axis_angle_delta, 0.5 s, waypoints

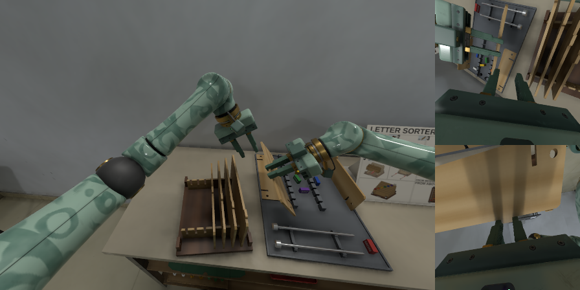R 484 -166 981, 1 79 -61, -100 1 0, 21. L 528 -97 1027, -8 -50 -86, -2 87 -50, 34. Base. Head 0 39. Camera 170 0 1341, 78 0 -63, 0 -100 0

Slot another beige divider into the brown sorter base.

right position: -1.8 4.6 1.1; rotation: 0.98 0.01 0.20 7.8; gripper: 0.0
left position: 0.0 0.0 0.0
base: 0.0 0.0 0.0
